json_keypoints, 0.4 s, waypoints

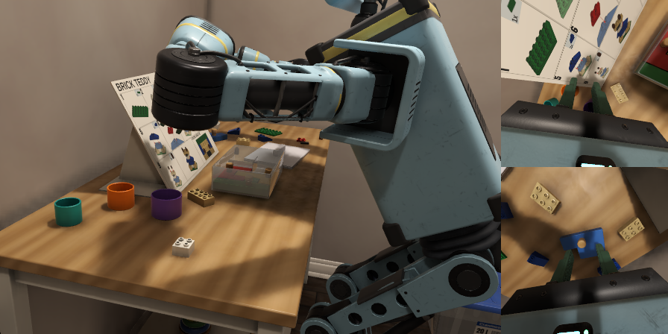R 686 -233 92, 0 0 -100, 26 97 0, 42. L 488 263 177, 46 -4 -88, -80 -43 -40, 29. Base. Camera -87 1013 395, 42 -85 -32, -89 -46 7
{"right": {"points": [685.9, -233.0, 211.6, 678.1, -263.4, 91.6, 694.1, -203.0, 91.5]}, "left": {"points": [432.7, 266.9, 283.5, 468.9, 252.0, 167.5, 507.9, 273.1, 187.2]}, "base": [0.0, 0.0, 0.000]}

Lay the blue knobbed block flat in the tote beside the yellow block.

{"right": {"points": [685.0, -238.5, 154.6, 677.0, -269.9, 34.9, 693.1, -209.5, 34.3]}}
